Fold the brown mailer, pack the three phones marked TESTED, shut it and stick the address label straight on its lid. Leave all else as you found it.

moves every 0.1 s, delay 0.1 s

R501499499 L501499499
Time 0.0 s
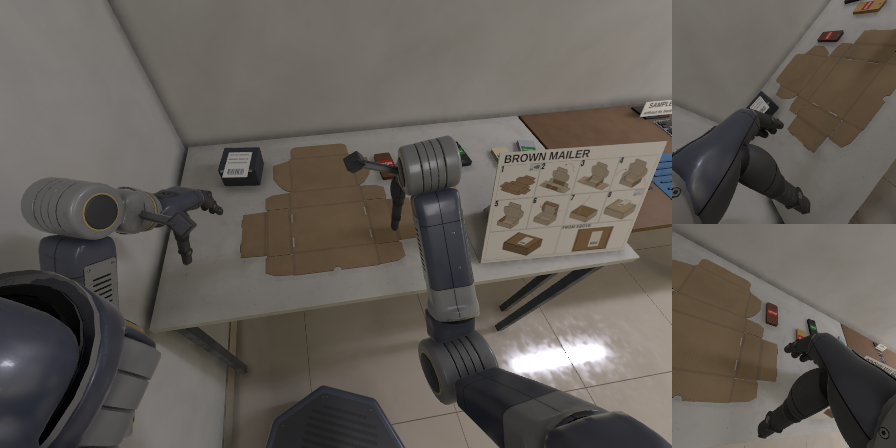C554 R537615350500600500522500598096t515488623i521606624m504606625r487607622l472604602e551618273 L440614331500600500478500402096t515512623i521394624m504394625r487393622l472396602e419620257 E513554

Lm500502500
Li498500500m500519499r500511501l500502501
Li496500500m500544485r500542494l502524507
Li495500500m501555462r502563467l506554496
Lm502541456r503551448l507561468
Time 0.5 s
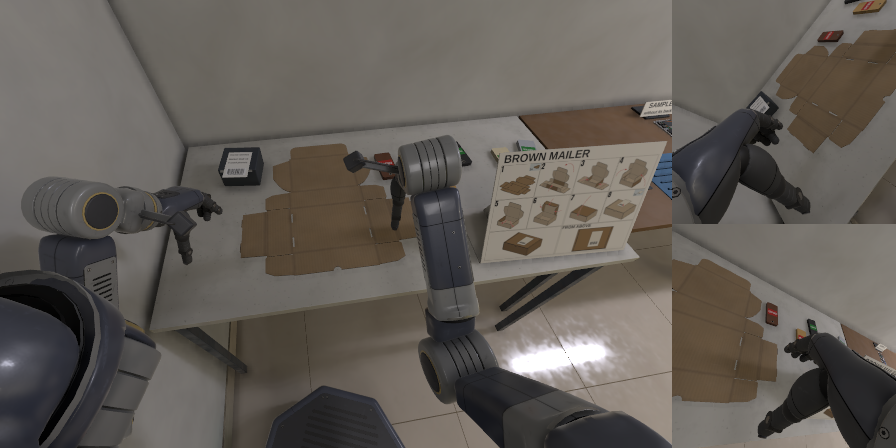C554 R537614350500600500522500598096t515488623i521606624m504606625r487607622l472604602e551618273 L440614331500600500478500402086t515512623i518395624m504428617r487423620l473411608e419620257 E513554

Li498500500m502518469l505539455
Lm501504487l501511465
Lm500501494l500499484
Lm500500495r500499495l500499494
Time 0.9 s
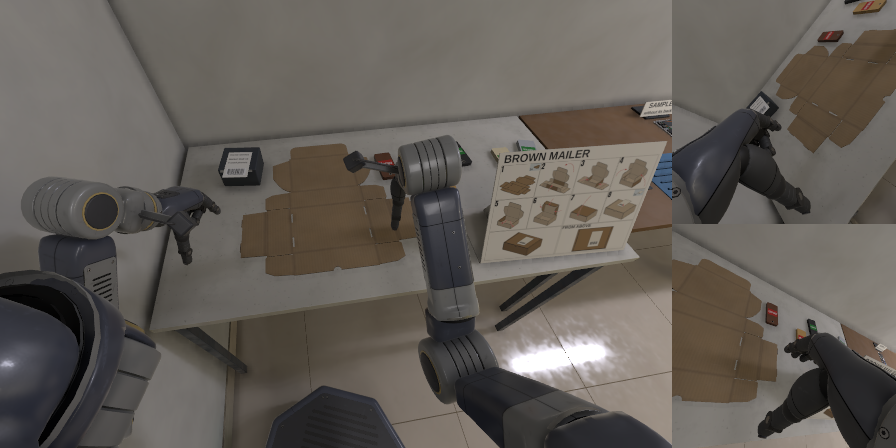C554 R537614350500600500522500598096t515488623i521606624m504606625r487607622l472604602e551618273 L440614331500600500478500402072t515512623i516395624m506456578r490461571l478462564e419620257 E513554

Rm500498500 Lm500500497l501500497
Ri498500500m500481499r500489501l500498501
Ri496500500m500456485r500458494l502476507
Ri495500500m502445462r502437467l506446496
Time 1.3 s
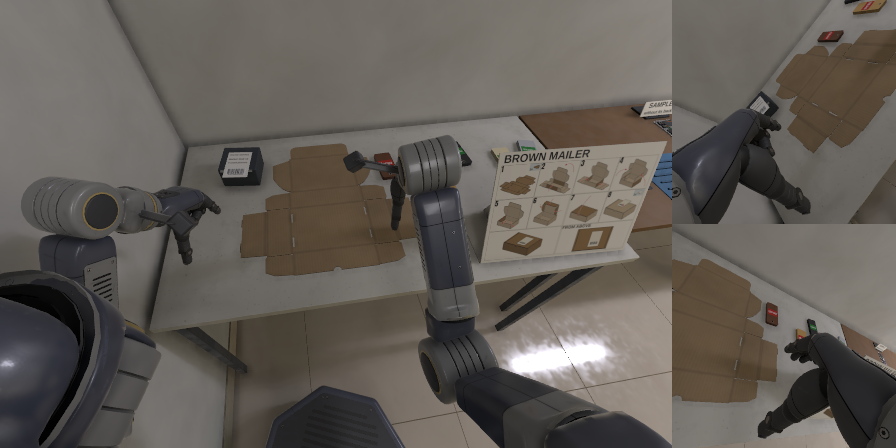C554 R537614350500600500522500598096t515488623i520606624m504594625r487599622l472602603e551618273 L440614331500600500478500402072t515512623i515394624m506456575r490460567l479461560e419620257 E513554

Rm502459456r503449447l507439468
Ri498500500m502482469r502477457l505461455
Rl501489465
Rm500499494r500500496l500500486
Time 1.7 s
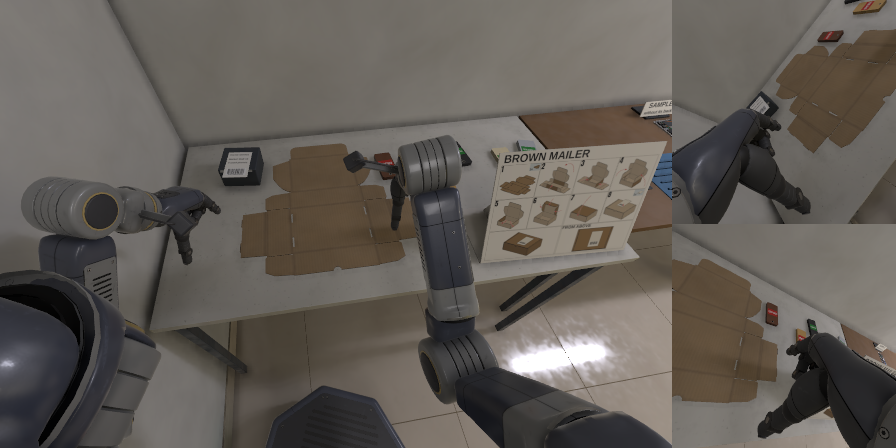C554 R537614350500600500522500598071t515488623i516605624m506544580r490540572l479537570e551618273 L440614331500600500478500402072t515512623i515394624m506456575r490460566l479461560e419620257 E513554

Rm500500495r500500498l500502495
Rr500500498l500501497
Rr500500498 L503499500501501500500
Rr500500498l501500498 L507499503502503500500e505502505
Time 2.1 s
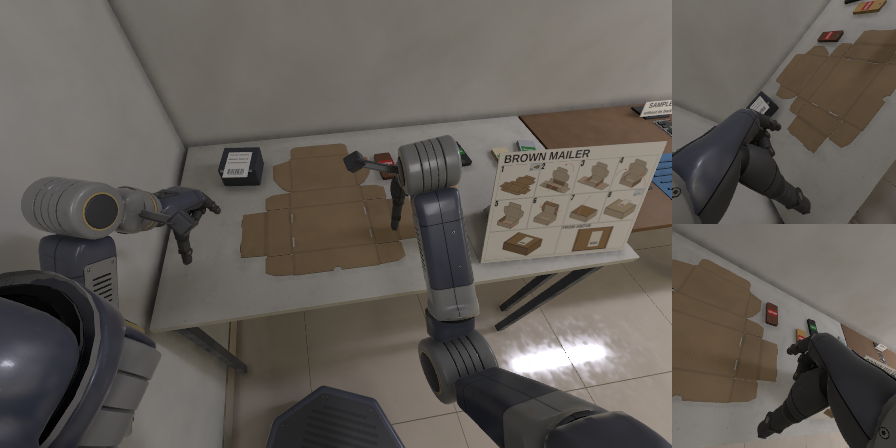C554 R537614350500600500522500598072t515488623i515605624m506544574r490540569l478539561e551618273 L440614331500600500478500402072t515512623i515394624m506456575r490460566l479461560e419620257 E513554

Rr500500498 L511499506502505500500e508504509
L515499509503506499500e510504511
Rr500501499 L519499511503508499500e513506513
Rr500501499 L523499511504510499500e516506514
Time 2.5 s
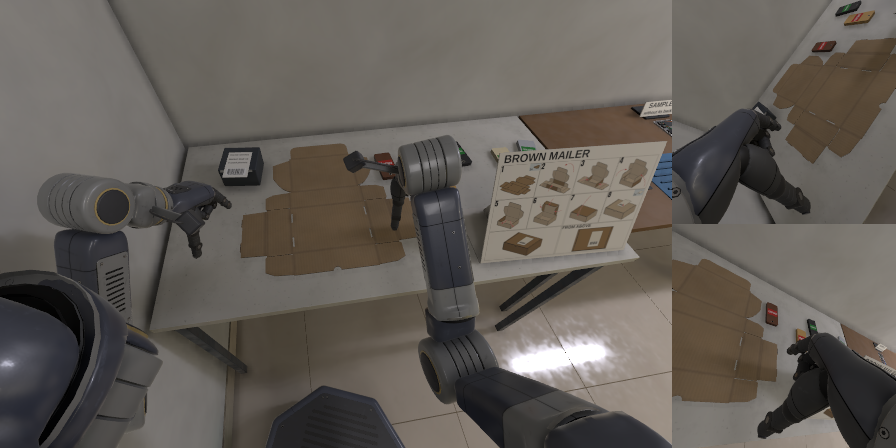C554 R537614350500600500522500598072t515488623i515605624m506543574r490540567l479539560e551618273 L445614335501600504470504405072t515512623i515394624m506456575r490460566l479461560e422622260 E513554

L527500511504511499500e519507513
L529502510503511499500e522508513
L532504508503512498500e524508510
L533507506503512498500e525507506
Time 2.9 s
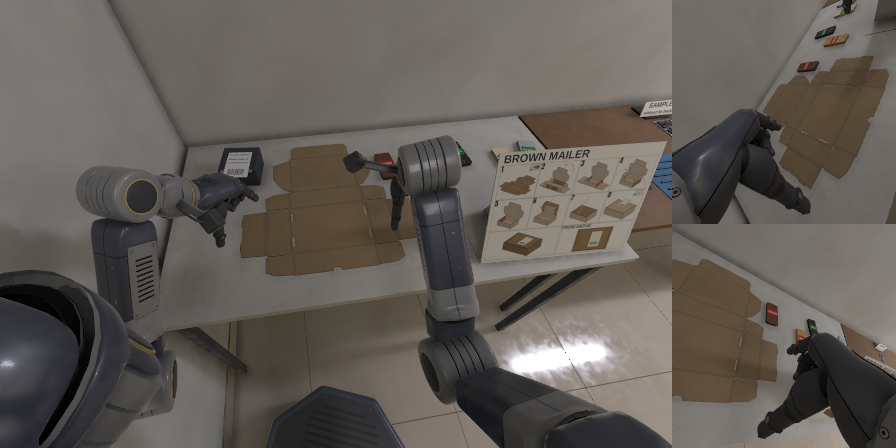C554 R537615350500600500522500598072t515488623i515605624m506543574r490540566l479539560e551618273 L457615340504600508454509411072t515512623i515394624m506456575r490460566l479461560e430625266 E513554

L534509504502512499500e525507503
L534511501502513499500e524506500
L533513497501512499500e523505497
L531515495500511500500e521504495
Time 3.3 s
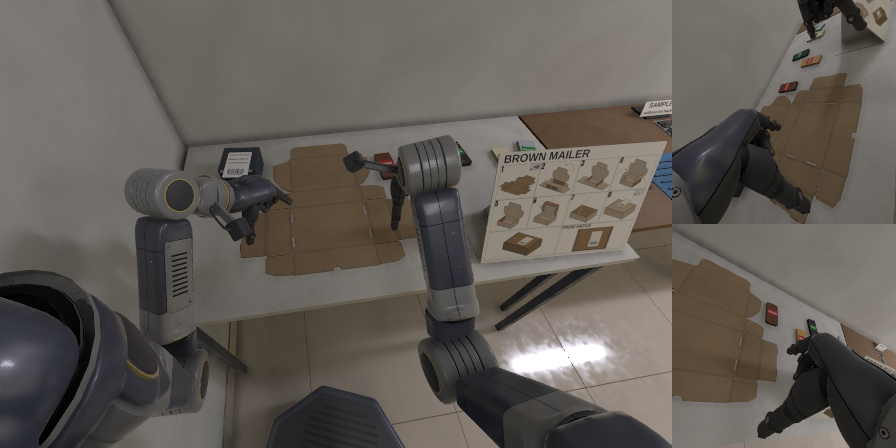C554 R537614350500600500522500598072t515488623i515605624m506543574r490540566l479539560e550618273 L472619342508599509438512422072t515512623i515394624m506456575r490460566l479461560e441628268 E513554

L528515493500511501500e518503494
L525515491499510501500e515503493
L522514491499509501500e512502492
L518513491499508501500e509501492
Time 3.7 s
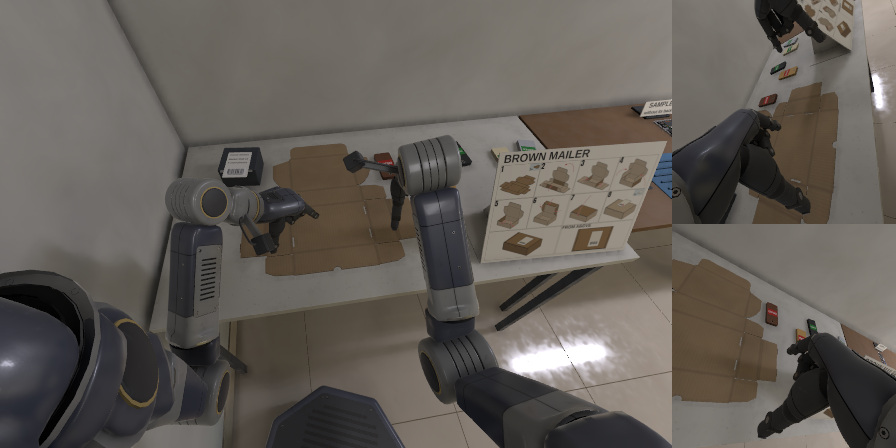C554 R537614350500600500522500598072t515488623i515605624m506543574r490540566l479539560e550618273 L484626339508599507427510433072t515512623i515394624m506456575r490460566l479461560e449629265 E513554

L513511492499506501500e507501493
L509508493500504500500e505502495
L506504495500503500500e502501497
hold
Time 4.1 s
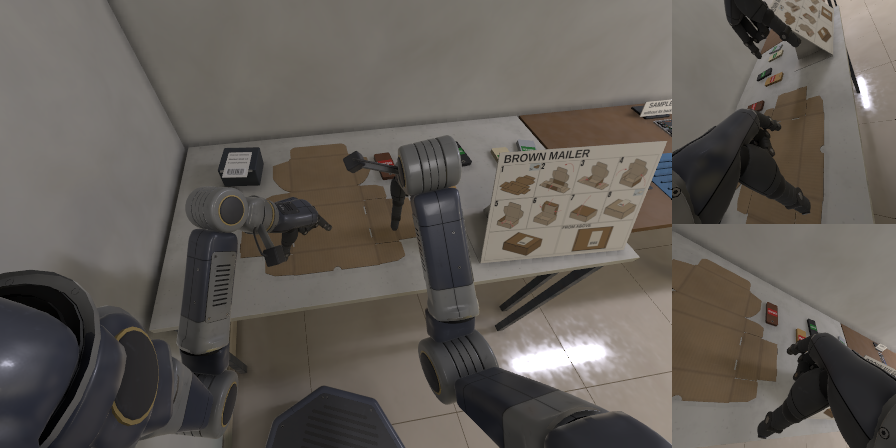C554 R537614350500600500522500598072t515488623i515605624m506543574r490540566l479539560e550618273 L489631336507600505421509439072t515512623i515394624m506456575r490460566l479461560e453630262 E513554

L501500499
hold
hold
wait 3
L500498498
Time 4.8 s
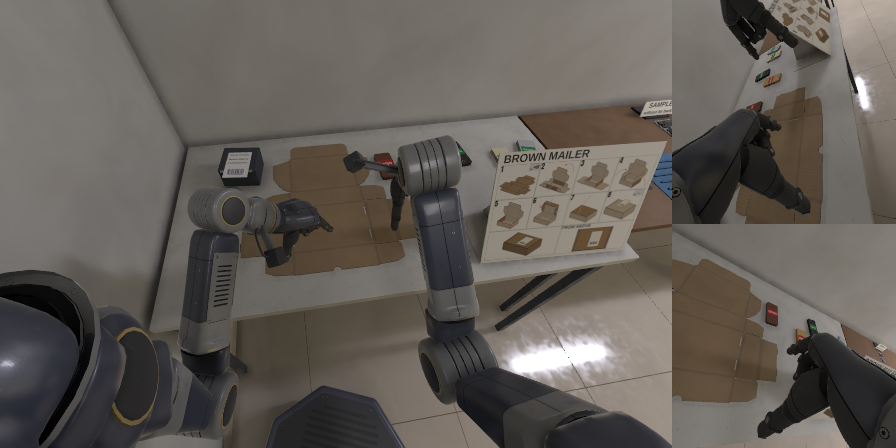C554 R537615350500600500522500598072t515488623i515605624m506543574r490540566l479539560e550618273 L489631336507600505421509440072t515512623i515394624m506456575r490460566l479461560e453630261 E513554

hold
hold
R508505489501494500500t500502500i500499500
R516510479502488500500t500510501i500491501
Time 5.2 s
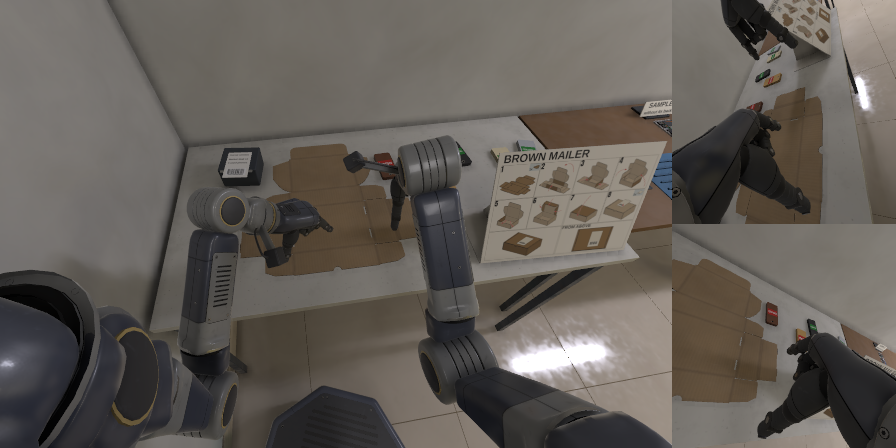C554 R537615350500600500521500598072t515488623i516605624m506543574r490540566l479539560e550618273 L489631336507600505421509440072t515512623i515394624m506456575r490460566l479461560e453630261 E513554

R521512474502485501500t500513501i500488501
R522512473502484501500t500513499i500486497
R522512473502483500500t500507500i500493500
R521513473502483500500t500504498i500496498
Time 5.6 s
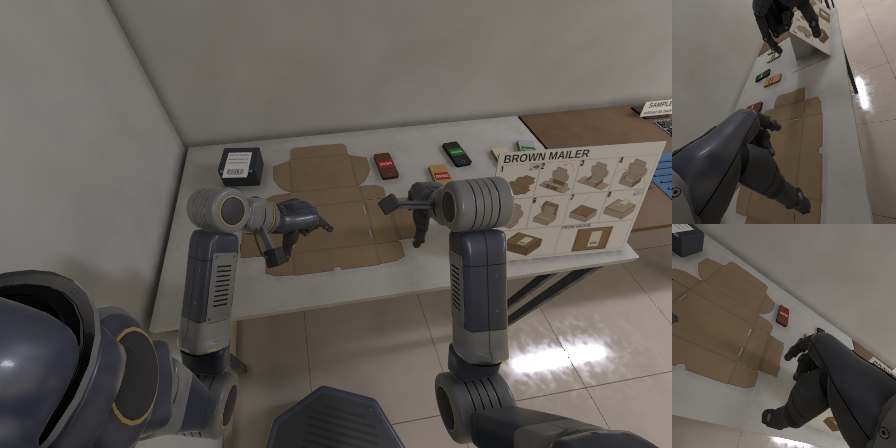C554 R546620339499600503498497600049t515503624i516590623m506543574r490540566l479539560e556625261 L489631336507600505421509440072t515512623i515394624m506456575r490460566l479461560e452630261 E513554

R521513474502484501500t500504500i500496500
R521513474502484501500t500510501i500490500m500500498r500500498l500500498
R521513474502484500500t500500499i500501499m500500501r500500499l500499500
R521513474502484500500t500502500i500499500m501500500
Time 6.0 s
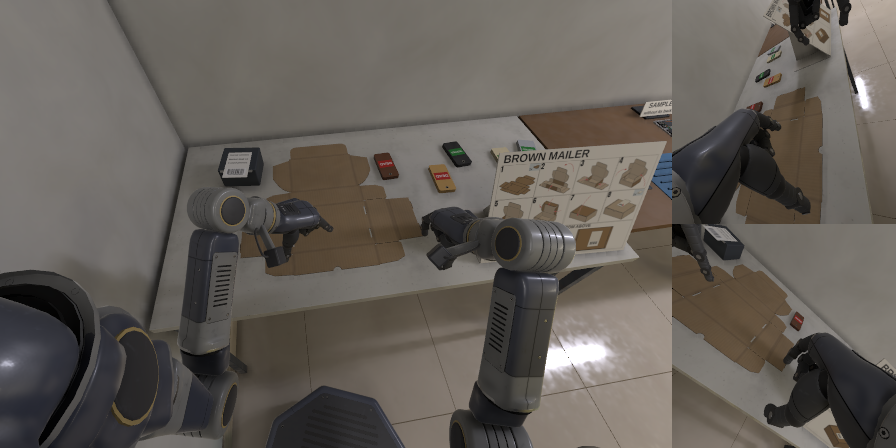C554 R555626328497600506473493596039t515509624i516583624m506544573r490540565l479539559e559629247 L489631336507600505421509440072t515512623i515394624m506456575r490460566l479461560e453630262 E513554

R518511477501486500500t500507500i500494499m500500498r500500498l500500499
R514509482501489500500t500497498i500503499m500500501r500500501l500500501
R508505490501493500500t500496498m500500501
hold
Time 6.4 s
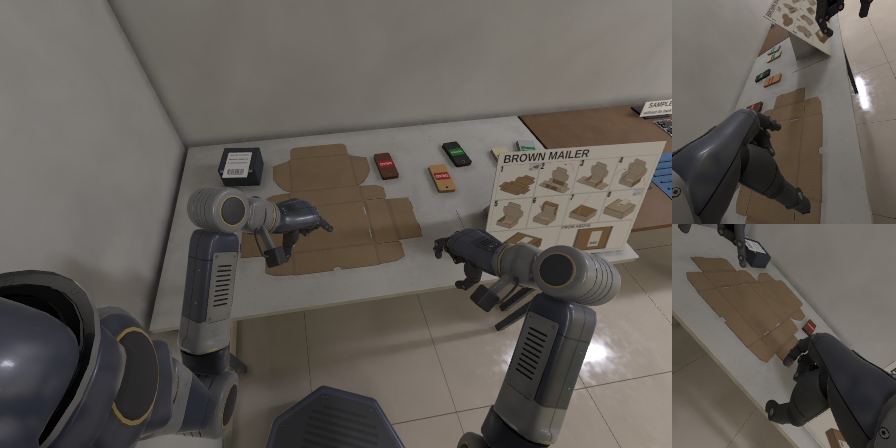C554 R563631320496600508455491589038t515510623i515584622m506543574r490540565l479539559e559630238 L489631336507600505421509440072t515512623i515394624m506456575r490460566l479461560e452630262 E513554

R500500499t499497499
hold
hold
hold
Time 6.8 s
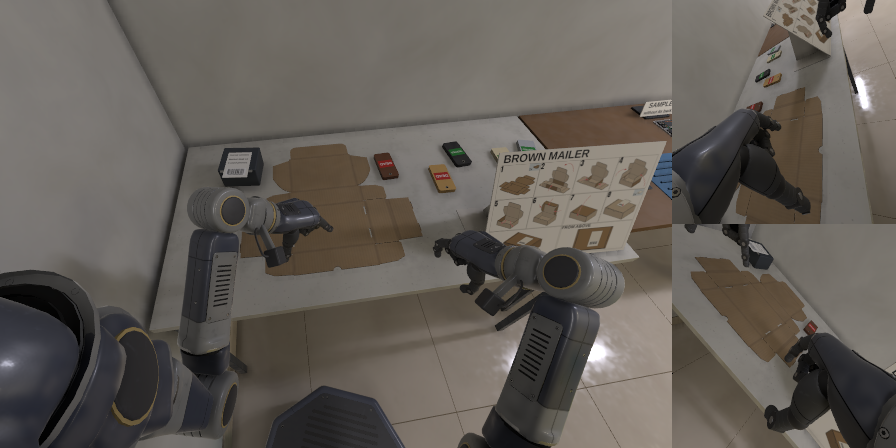C554 R563631319496600508454491588045t515506621i515588622m506543574r490540566l479539560e559630238 L489631336507600505421509440072t515512623i515394624m506456575r490460566l479461560e453630262 E513554

R500499498
Rt499500500
hold
hold
B502499504
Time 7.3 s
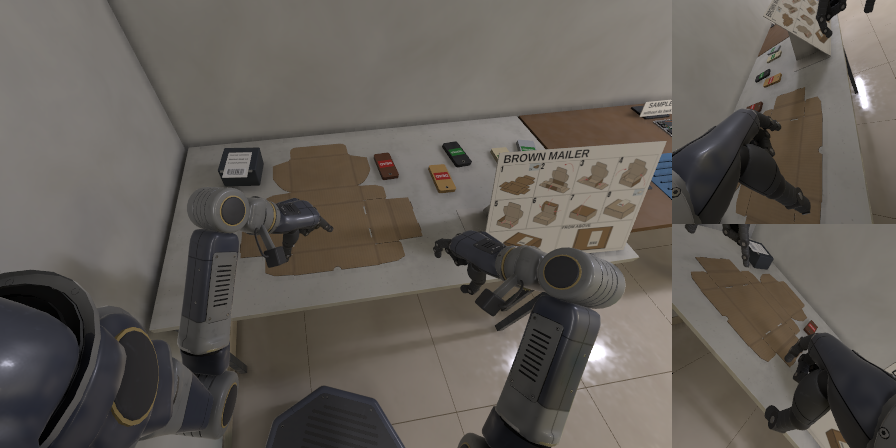C554 R563631319496600508454491588045t514506621i515588622m506543574r490540566l479539560e559630238 L489631336507600505421509440072t515512623i515394624m506456575r490460566l479461560e453630262 E513554

B509496516
B519492533
R501501501499500500500t501500500 B528488548
B534485559
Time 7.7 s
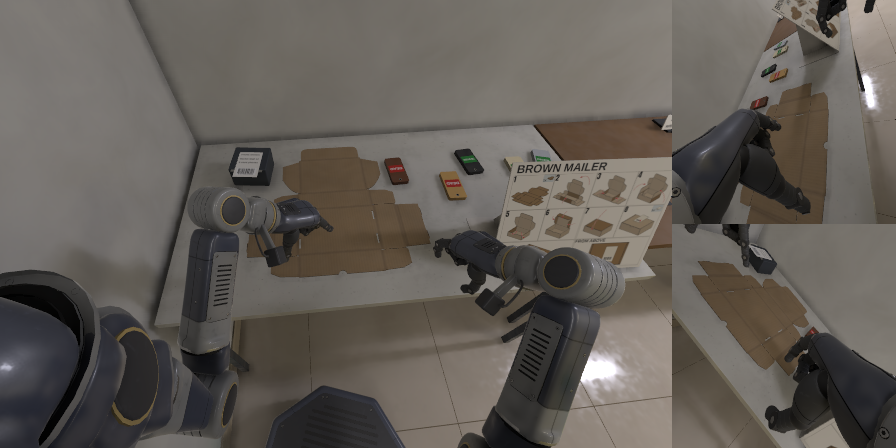C553 R563631320496600508454491589045t514506621i516588622m506543574r490540566l479539560e559630237 L490631337507600505421509440072t515512623i515394624m506456575r490460566l479461560e453630263 E513554

B538484565
B539484566
B536486561
B530488552
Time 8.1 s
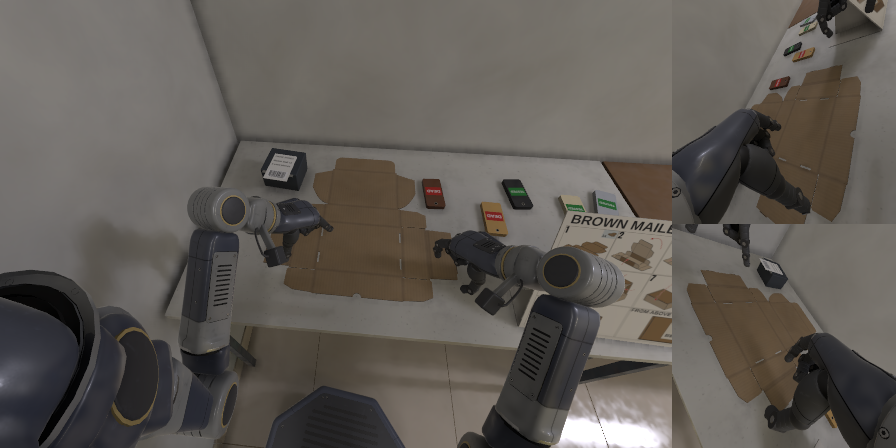C554 R563631319496600507454492589045t515506621i515588622m506543574r490540566l479539560e557630235 L489631336507600505421508440072t515512623i515394624m506456575r490460566l479461560e451630261 E513554

L498499497 B522491539
B512494523
hold
hold
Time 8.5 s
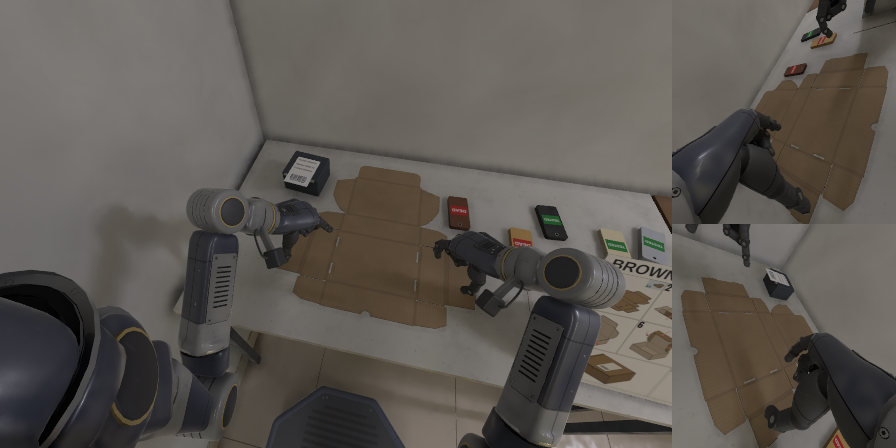C554 R563631318496600507454492589045t515506621i515588622m506543574r490540566l479539560e558630236 L489631335507600505421508440072t515512623i515394624m506456575r490460566l479461560e452630260 E513554

hold
hold
hold
hold
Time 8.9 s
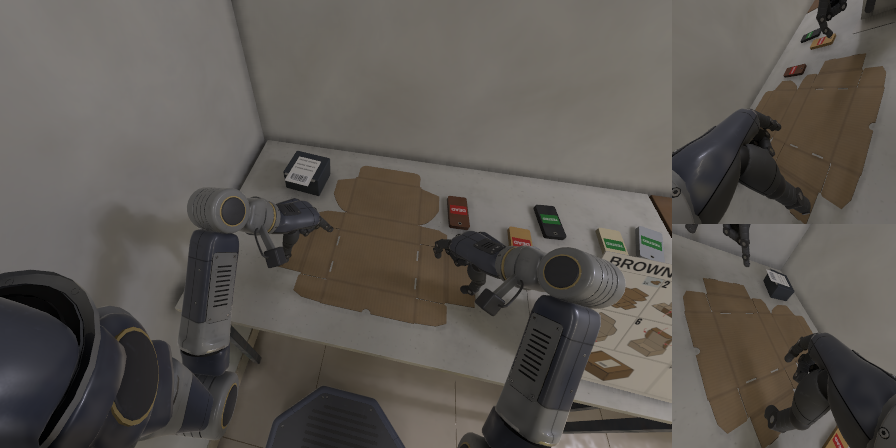C553 R563631319496600507454492589045t515506621i515588622m506543574r490540566l479539560e559630238 L490631336507600505421509440072t515512623i515394624m506456575r490460566l479461560e453630262 E513554

hold
hold
hold
hold
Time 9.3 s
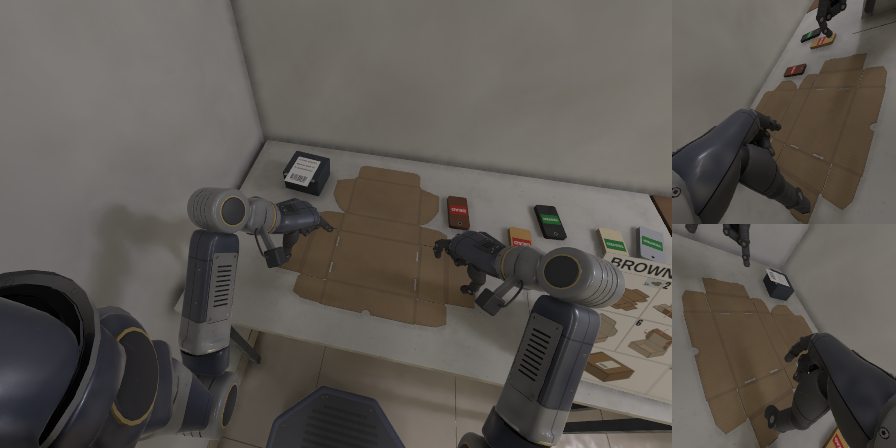C554 R563631319496600507454492589045t515506621i515588622m506543574r490540566l479539560e559630238 L490631336507600505421509440072t515512623i515394624m506456575r490460566l479461560e453630262 E513554

R500501500 L500501500
R500507500e500507501 L500507500e500507501
R500514499e500515501 L500514499e500515501
R500518498e500520501 L500517498e499519501
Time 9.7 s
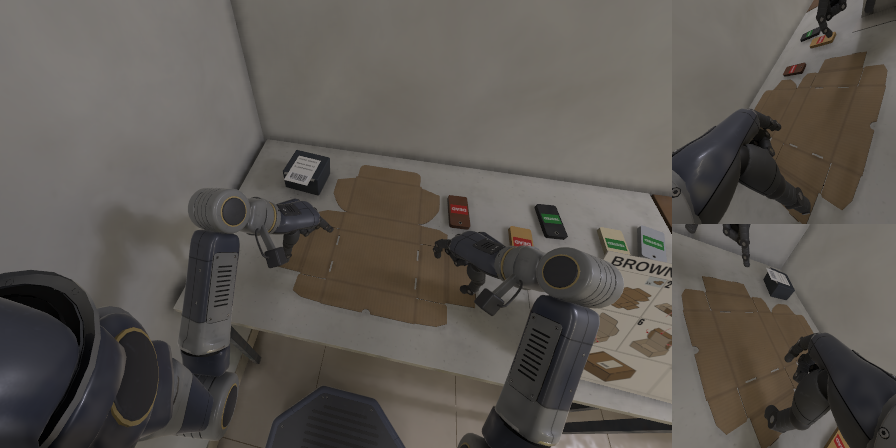C554 R563631319496600507454492589045t515506621i515588622m506543574r490540566l479539560e559629238 L490631336507600505421509440072t515512623i515394624m506456575r490460566l479461560e453629261 E513554

R500515499e501517501 L500514499e499517502
R500508499e501510501 L500508499e500510501
L500502499
hold
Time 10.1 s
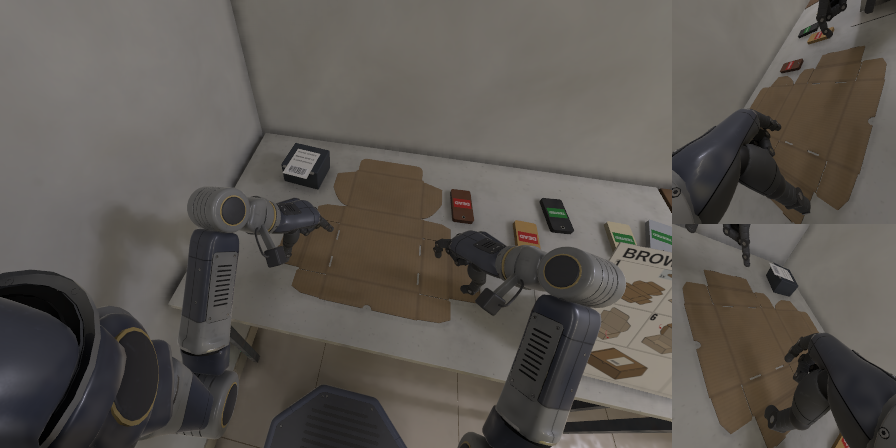C554 R563631319496600507454492589045t515506621i516588622m506543574r490540566l479539560e559630238 L490631336507600505421509440072t515512623i515394624m506456575r490460566l479461560e452630262 E513554

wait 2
E496502
E480508
E459517
E447521
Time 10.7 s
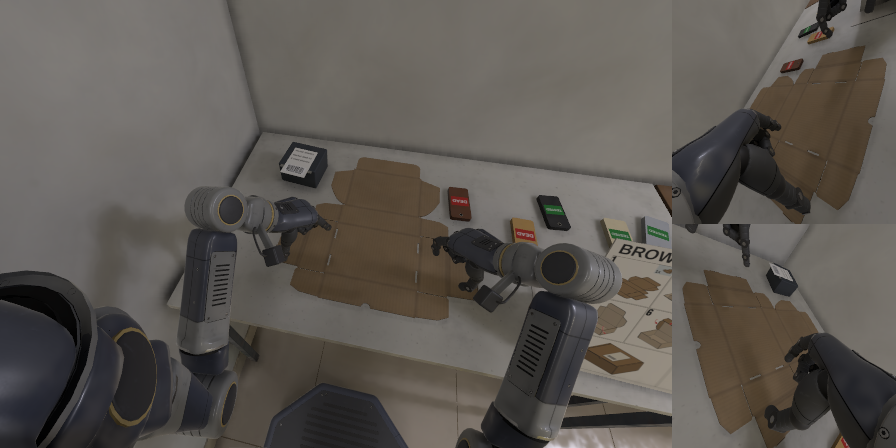C554 R561631320496600507452492587045t515506621i515588622m506543574r490540566l479539560e559630240 L487631336507600505422509438072t515512623i515394624m506456575r490460566l479461560e452630261 E512555

E456518
hold
hold
hold
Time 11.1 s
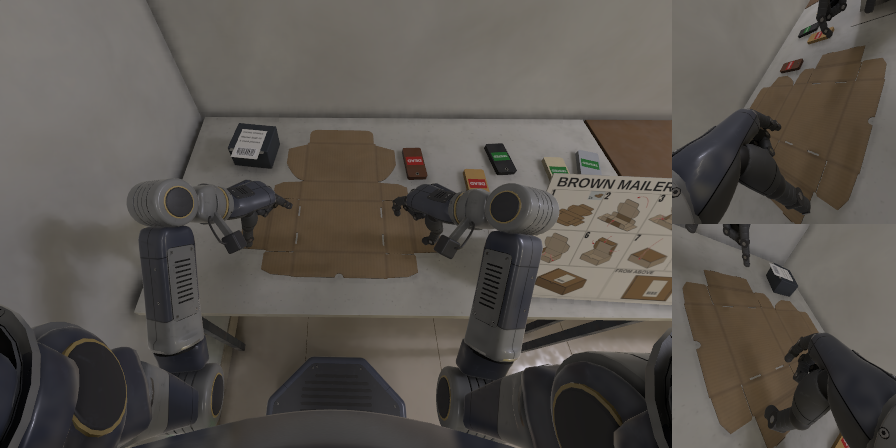C559 R543629331494600506437492577045t515506621i516588622m506543574r490540566l479539560e557629251 L468629332506600506435509424072t515512623i515394624m506456575r490460566l479461560e448628252 E501559

hold
hold
hold
R502505513501498499500t500501499i499498498 L511502508500504501500t500498500i500501500
R504511528502496498500t501506494i501490486 L522505517499508501500t500490501i500509501
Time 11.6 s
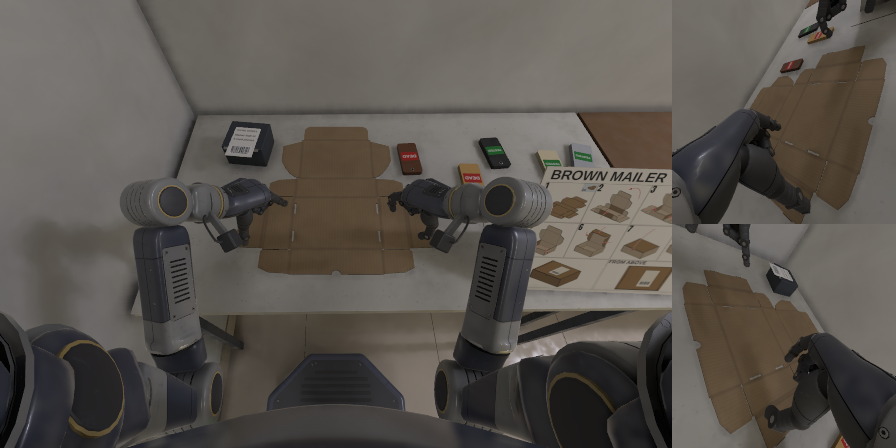C559 R542630332495600506435492576045t515506621i515588622m506543574r490540566l479539560e557629252 L467630332506600506436508424072t515512623i515395624m506456575r490460566l479461560e447628251 E500559

R506516539502495498500t502511487i501489488 L530507525499511501500t500491503i500509503m500500499r500500499l500500499
R507518544503495497500t501512496i501493500m500500499r500500499l500501499 L534509528499512502500t500475503i500524503m500500497r500500497l500500498
R508518545503495497500t499499498i499501499m499500500 L535512528499513502500t500494501i500507501m500500499r500500499l500499500
R508518545504495497500t500500495i500499496 L533516526500513501500t501479500i501522500m500500499r500500499l500499499
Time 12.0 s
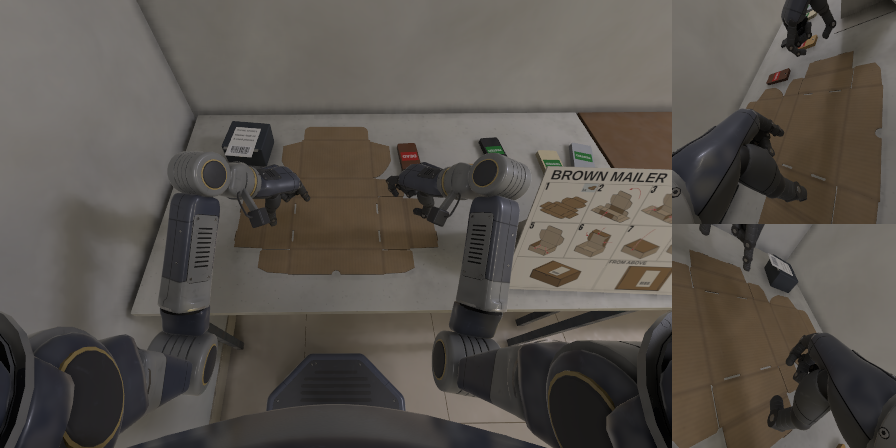C559 R545637350498600509429492570028t516517613i516578614m506544574r490540566l478539559e557627262 L481633343504600503423505436045t515494626i515413628m506456573r490460565l479461559e443626263 E500559

R508518545504495497500t500498494i500501493m500500501l501500500 L527526520500513501500t502467495i503530494m500500497r500500497l500500498
R507518545504494497500t500502495i500499497r500500501 L519537513499513501500t503458491i504540489l501500497
R507519545504494497500t500504500i501496498m501500500r500500501 L509543506500511501500t499521499i498475498m500500502r500500502l500500501
R507522543504495497500t501515497i502485495m500500497r500500498l500500498 L503543502500508501500m500500504r500500502l500500502
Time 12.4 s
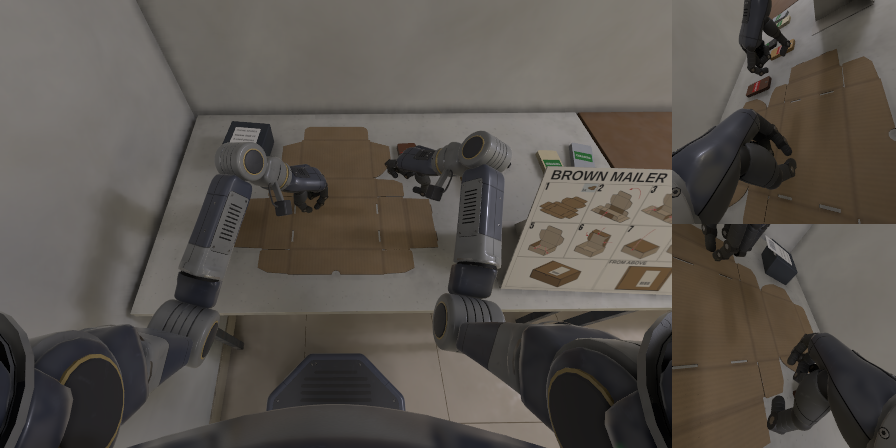C559 R548646370501599513423492564029t516516608i516577608m506543575r490540566l479539559e558622276 L491647351502600501412502452000t517460621i519448622m506456570r490460562l479461557e442623273 E500559

R506528535504495497500t500503499i500496499m500500499r500500499l500499500 L500537499500505500500
R504533526503495497500t500497499i499505502m500500501r500500501l500500501 L500530498i499489498r500500502l500500501
R502532515502497498500t500492500r500500501 L499522498t500504499
R501526505502499499500i499505501m500500501 L499514499
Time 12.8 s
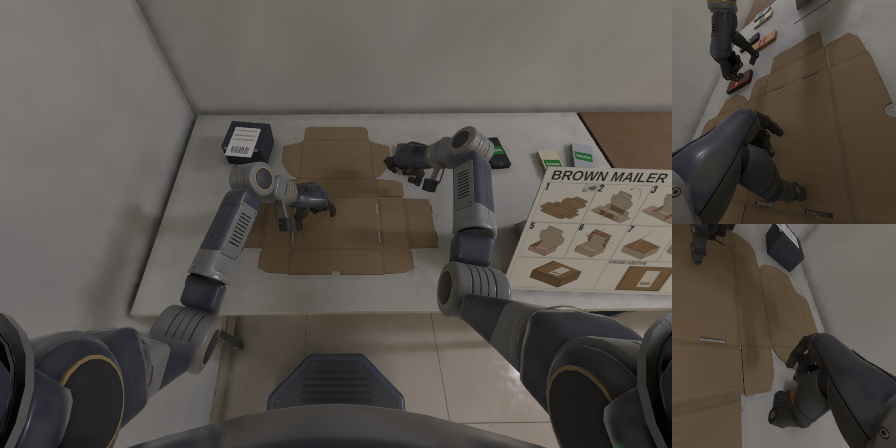C559 R551659385504599517418494557023t516520607i516574607m506543574r490540566l479539559e561616288 L491662351501600500409501458054t515500625i515406625m506456574r490460566l479461559e443624271 E500559

R500515500 L499509499
R500505499 L499510498
L499510498500500500500
hold
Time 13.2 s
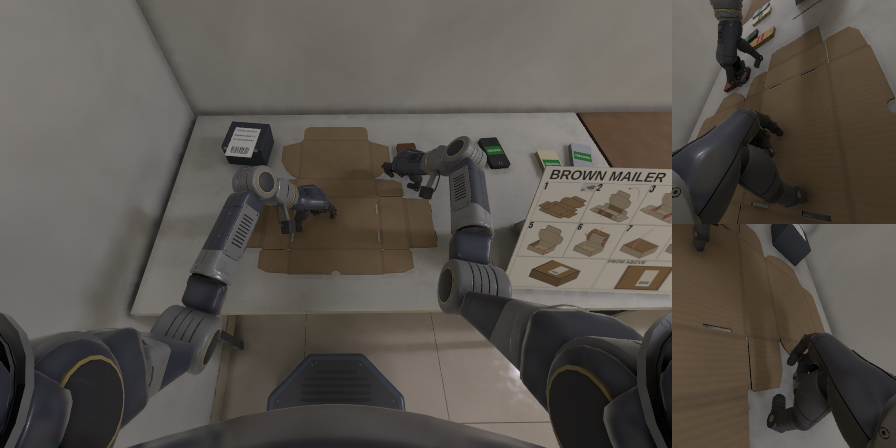C559 R551664386504598518418493557028t516517606i516576608m506543575r490540566l479539560e560615289 L491664352500600501410501457056t515502624i515406625m506456574r490460566l479461559e443624272 E500559

hold
Li500499500
Lt499497501
hold
R499499501
hold
Lt499497500i499499500
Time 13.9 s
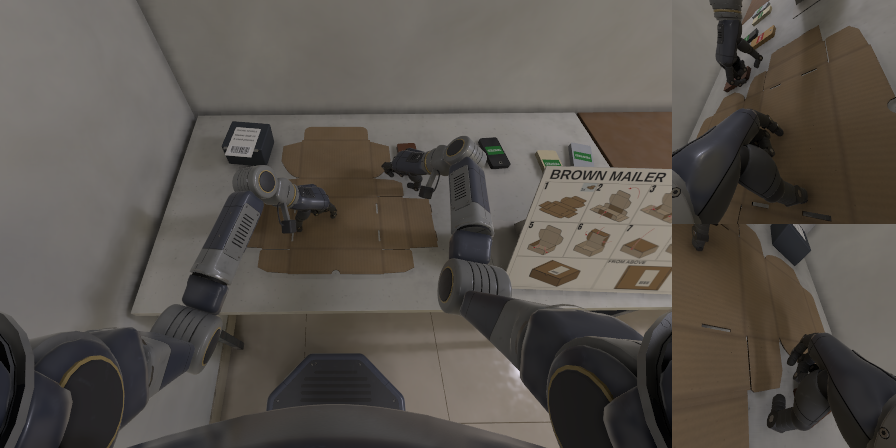C559 R551664387504598518418493557028t516517606i516576608m506543575r490540566l479539560e561615290 L491664353500600501410500457056t516502625i515406625m506456574r490460566l479461559e443624272 E500559

Lt499496500
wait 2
R499507501 Lt498496501
R499514501
R498512500
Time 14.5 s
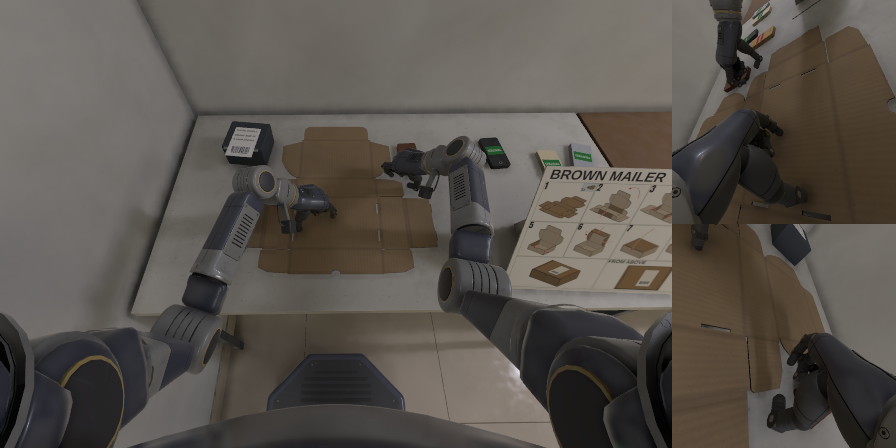C559 R551665387504598518418493557028t516517606i516576608m506543575r490540566l479539560e561615290 L491664353500600501410501457056t515502624i515406625m506456574r490460566l479461559e443624272 E500559

R497506500 Lt498495500
R495502499 Li499499500
R493501499
R494501499
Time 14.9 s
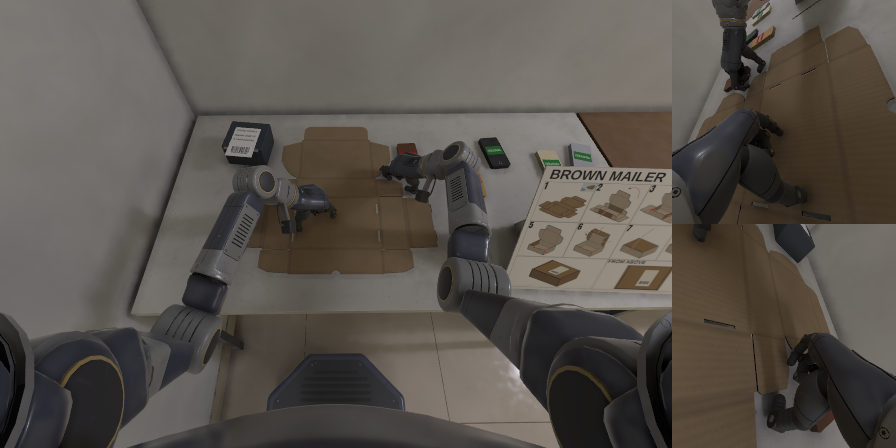C559 R550668387504598518418493557027t516517606i516576607m506543575r490540566l479539560e560615290 L491664353500600501410501457056t515502624i515405625m506456574r490460566l479461559e443624272 E500559

R496501500
R496499500500500501500i500501501
R497496500t501501500 Lt499494501i500499500
R497493500501500503500
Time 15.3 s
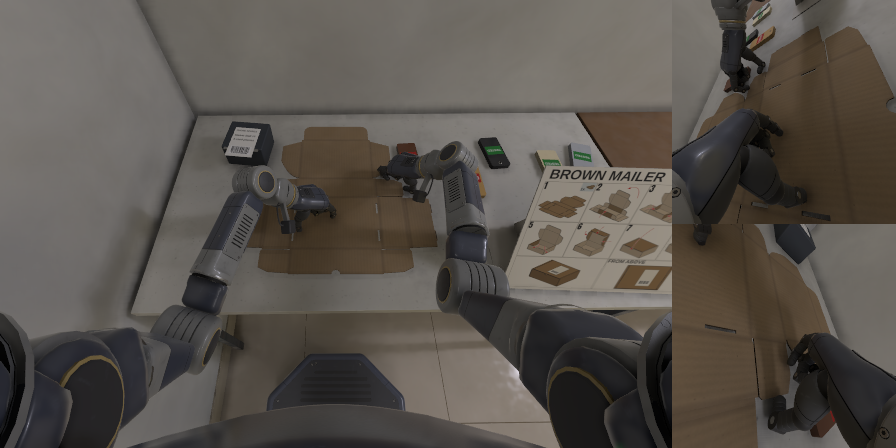C559 R548668387504598518418493557029t515516607i516576608m506543575r490540566l479539560e560615290 L491664353501600501410501457056t515502624i515406625m506456574r490460566l479461559e443624272 E500559

R497490500502500505500t502502499
R497487499502500508500t503502499
R496485499503500510500i500500499 Lt498493501
R494484499504500512500t504502498
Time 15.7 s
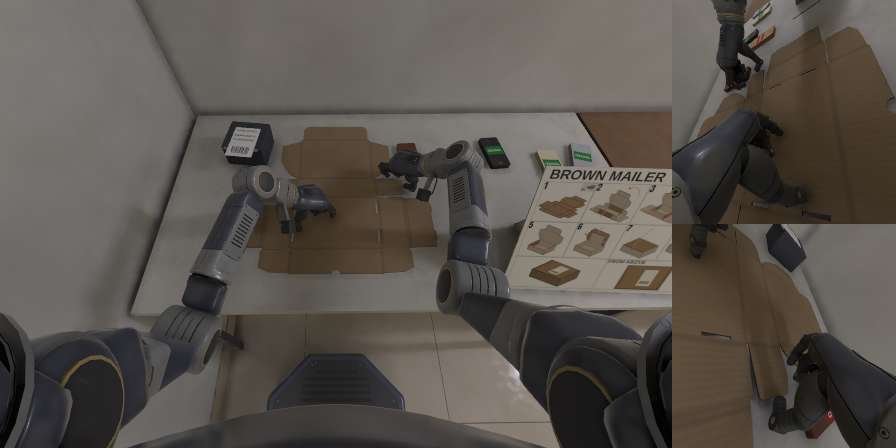C559 R548664387497598521419485557029t514516607i516577608m506543575r490540566l479539560e560616289 L491664353500600501410501457056t515502624i515406626m506456574r490460566l479461559e443624272 E500559

R493484499504501513500
R494490499502500509500
Rt504501499 Lt498492502
Li501499500
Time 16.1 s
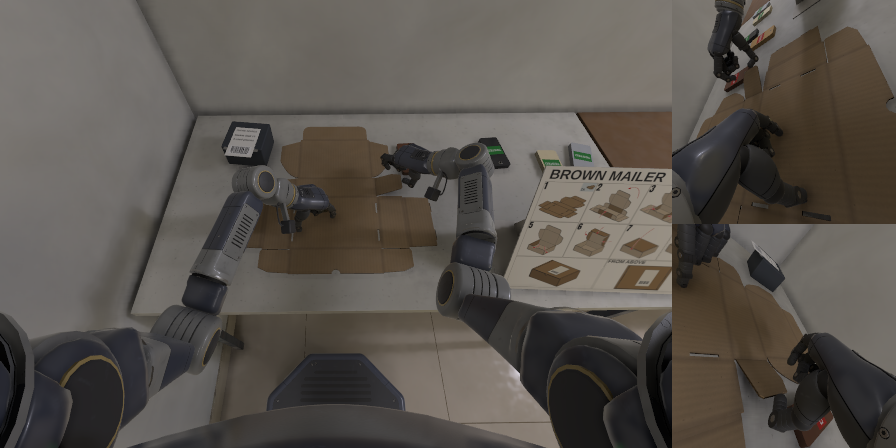C559 R546658387482595526423470556027t515518606i516577607m506543575r490540566l479539560e560616288 L491664353500600501410501457056t515502624i514405626m506456574r490460566l479461559e443624272 E500559

hold
R495500499500500501500 Lt500492501i501505501r500500499
R493494500501500506500t504499500 Lt500482500i501516501m500500497r500500497l500500498
R490488502503500511500 Lt501469499i502530500
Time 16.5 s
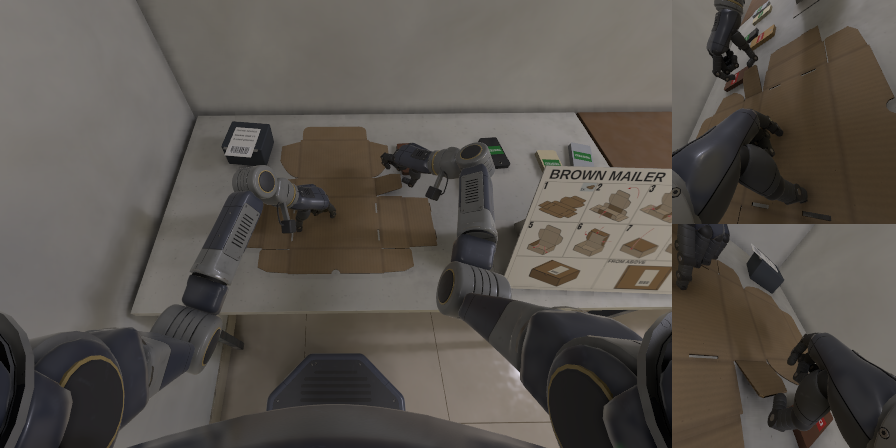C559 R546658387481595526423469555026t516519606i516577607m506543575r490540566l479539560e560616288 L491664353500600501410500457056t515502625i515406626m506456574r490460566l479461559e443624272 E500559

R488486501503500513500 Lt502461497i503537497m500500497r500500497l501500497
R489489500501499512500t502499500 Lt501468497i502529497m500500497r500500497
R500498500499499502500 Lt501485499i501507499m500500497l501499498
R512510501499500491500 Lt500518499i498468501m500501503r499499503l500500502
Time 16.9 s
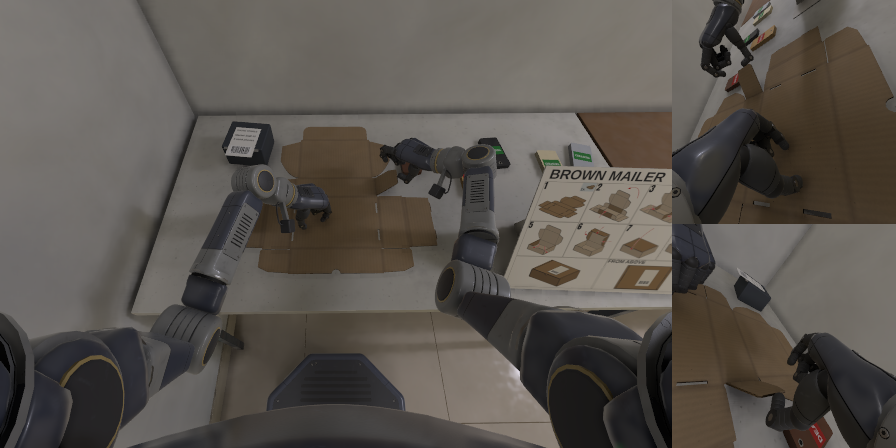C559 R542651388465589529429455554027t518518606i516577607m506543575r490540566l479539560e560616289 L491663353500600501410500457021t515484625i517438624m506456570r490460562l479461556e443624272 E500559

R518527501498501487500t501499500 Lt499525499i498467501l500501503
R516538501498500489500t498500500 Lt499528498i499470499
R505529500499500494500t497500500 Lt499526497i500478498m500499502r500500502l500500502
R494512499 Lt500525496i500495499
